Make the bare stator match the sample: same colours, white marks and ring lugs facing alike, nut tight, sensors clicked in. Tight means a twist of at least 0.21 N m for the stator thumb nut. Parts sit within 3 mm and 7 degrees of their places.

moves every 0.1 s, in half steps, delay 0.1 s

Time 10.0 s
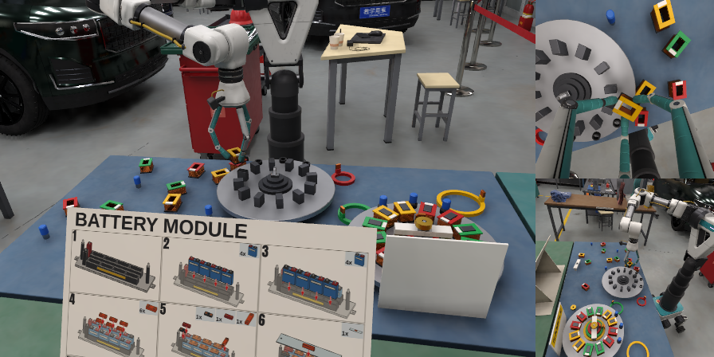C529 R479617499499600500447499585034t500478699i521512699m479512699e403517532

R555504499
R527502499
hold
R503498503t500502500
Ri489498498
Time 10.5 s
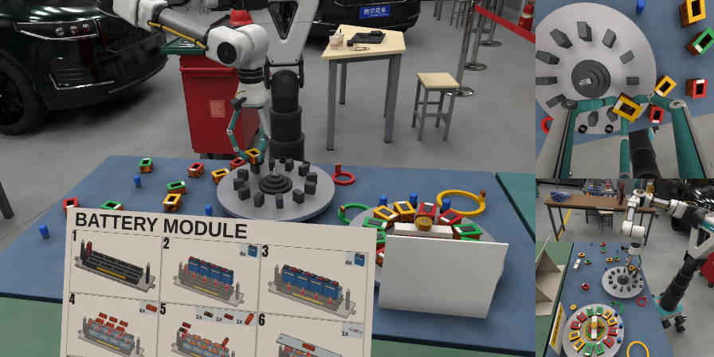C529 R486618498500600500443500582034t500478699i521512699m479512699e408518529

Ri489498497
Ri488497497
Rt500502499
hold
R500498503
Rm512498497
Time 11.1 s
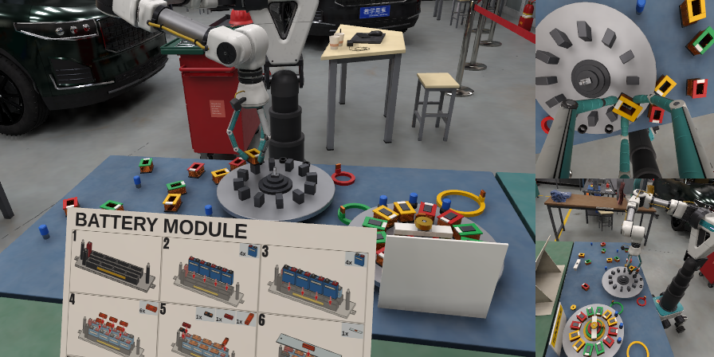C529 R486618498500600500443500582034t500478699i521512699m479512699e408518529

hold
Ri488498497
hold
hold
R504502501
R506508500501498501500
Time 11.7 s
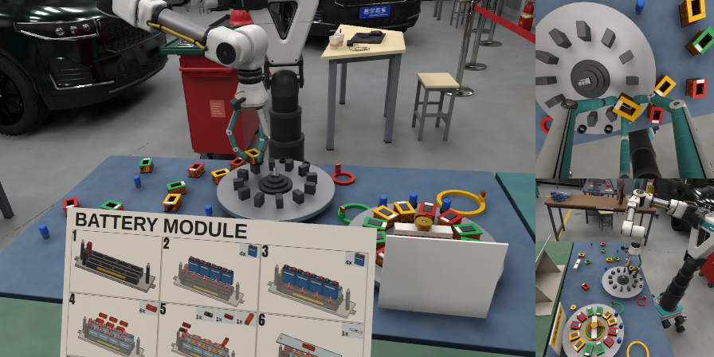C529 R486619498500600500443500582035t500478698i521513699m479513699e408518529

R506520500
R503530500
R501538501t500501500
R501538501i492499498m509498498
R503526503i497500499m503499499
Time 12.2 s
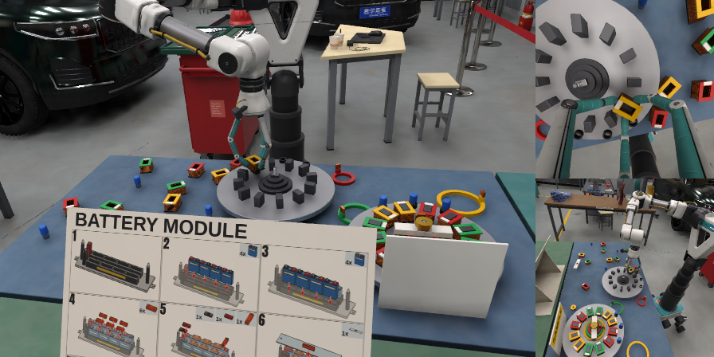C529 R486625498499600501442499581035t500478699i521513699m479512699e409522528

R503510503t500500499i501500500m499500500
Rt500499500i501501500m499501500
Rt500497500i501501500m499501500
Rt500497500i502502500m498502500
Rt500496500i503502500m497502500
Rt500496500
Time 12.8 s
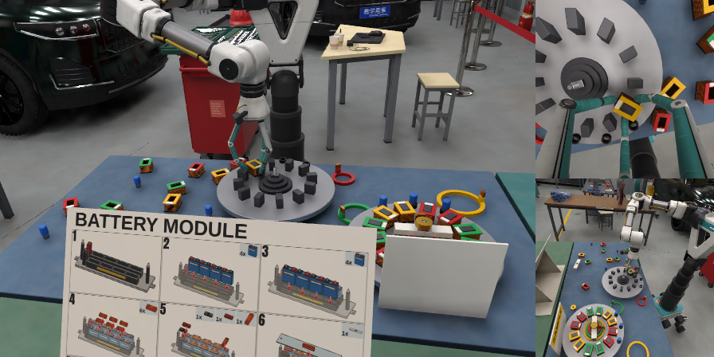C529 R486627498499600501442499581041t500475698i524514699m476514699e409523527

Rt500496501m498501500
R501490501
R501474501
R487460507t500496500i504502500m496502500
R463452517500498500500t500496500
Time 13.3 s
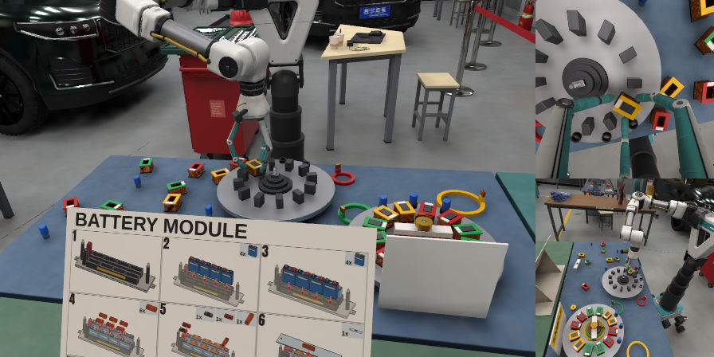C529 R486625498499600501442499581048t500470699i526515699m474516699e409522528

R426464527500496500500e424478554
R393484540500494500500e403486575
R371504548500492500500e387500596
R361518552501490499500e388514609
R365520551501490499500e395514613
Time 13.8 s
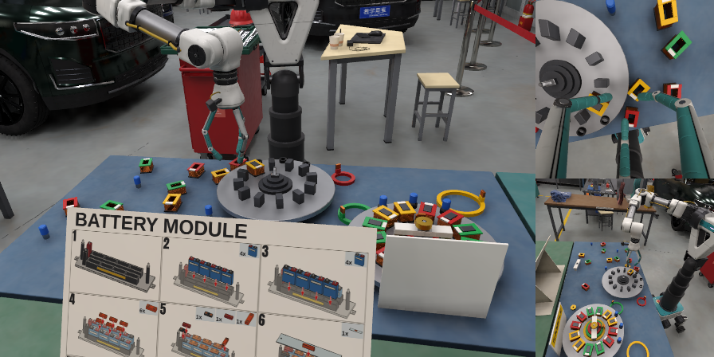C529 R464621506500600500438500579056t500466699i530517699m470517699e389519544

R376520548500492500500
R399518540500494500500
R425512529501496501500
R453506518501496501500
R477502511
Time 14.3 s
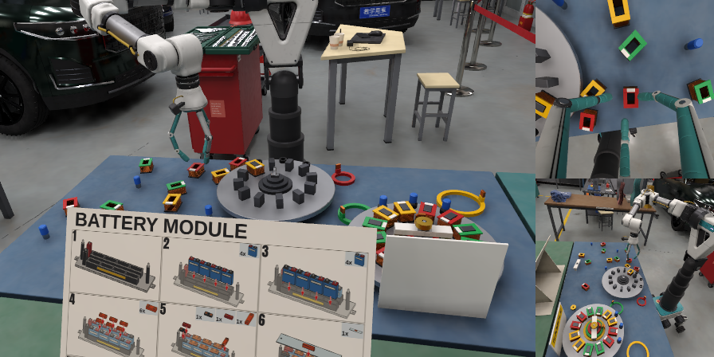C529 R444625514501600500435500576056t500466699i530517699m470517699e376522563

hold
hold
hold
R501518501499500501500
R501538499t500502500i498499500m502499500
R500552500t500508500i493496500m507496500
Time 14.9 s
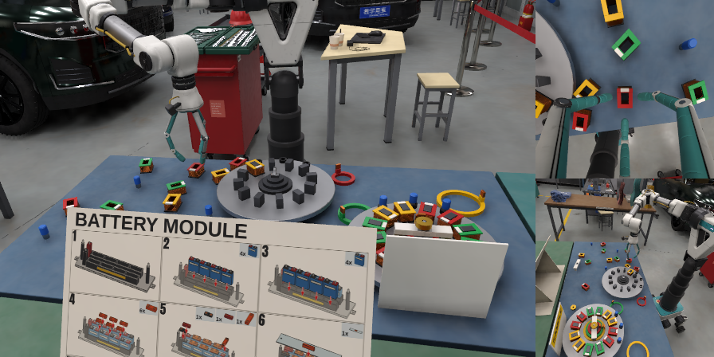C529 R442626514500600500434500575056t500466699i530517699m470517699e376523563

R500552500499500501500t500512500i490494500m510494500
R503534503t500512500i490494500m510494500
Rt500501500i499499500m501499500
R501504501t500503498i495496498m505497498
Rt500506498i491493497m508495497
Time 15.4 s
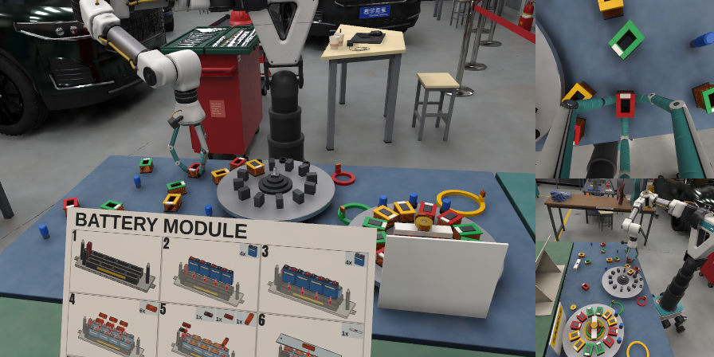C529 R442634514500600500434500575038t500475700i522514700m478513700e377525561

Rt500506498i492494497m507496498
Rt500508498i491493497m508496498
R501494501
R501482501i491492498m509496498
R501466501e496484510
R503448503
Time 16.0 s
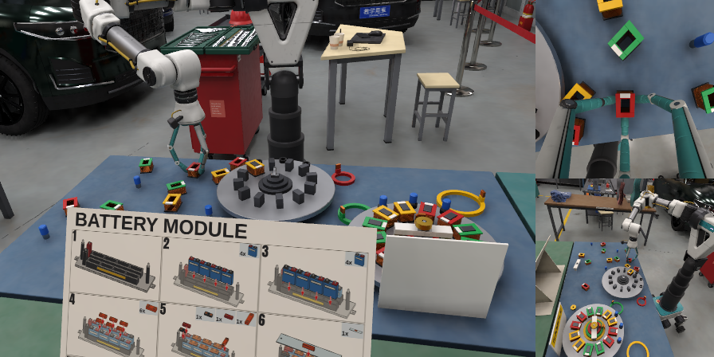C529 R442633514500600500434500575035t500476699i522513699m481512699e376525562

R514438492500504500500
R531436472500512500500
R554442441500522500500i490492496m507495498
R576456412501534501500
R593468395501542501500
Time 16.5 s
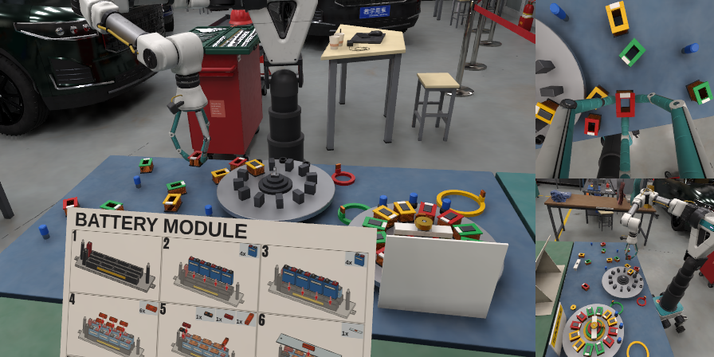C529 R449621506500600500443500582035t500476699i522512699m480512699e381520554

R602476387499546501500e596486389
R605480384497546500500
R603482382497546500500
R600486388497544500500
R592492396497542500500
